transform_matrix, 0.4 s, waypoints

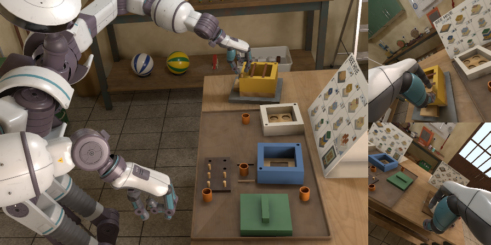R 396 -498 281, -1 0 -100, 99 -13 -1, 21, tips 21 29 153, 23 86 155, 9 55 93. L 738 417 154, 9 0 -100, -99 -8 -9, 6, tips 22 -40 153, 23 -77 155, 9 -54 86. Base. Camera 516 -1236 1054, -3 82 -57, 99 -4 -10
right matrix: 0.127 0.992 -0.008 0.396 0.992 -0.127 -0.004 -0.498 -0.005 -0.008 -1.000 0.281; gripper: 0.021; thumb: 0.021 0.029 0.153; index: 0.023 0.086 0.155; middle: 0.009 0.055 0.093
left matrix: 0.080 -0.992 0.093 0.738 -0.997 -0.081 -0.003 0.417 0.011 -0.093 -0.996 0.154; gripper: 0.006; thumb: 0.022 -0.040 0.153; index: 0.023 -0.077 0.155; middle: 0.009 -0.054 0.086
base: 0.000 0.000 0.000

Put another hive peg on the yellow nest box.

right matrix: 0.127 0.992 -0.008 0.396 0.992 -0.127 -0.004 -0.499 -0.005 -0.008 -1.000 0.281
left matrix: 0.025 -0.996 0.087 0.718 -1.000 -0.026 -0.005 0.367 0.007 -0.087 -0.996 0.179; gripper: 0.009; thumb: 0.022 -0.037 0.153; index: 0.024 -0.080 0.155; middle: 0.009 -0.054 0.091
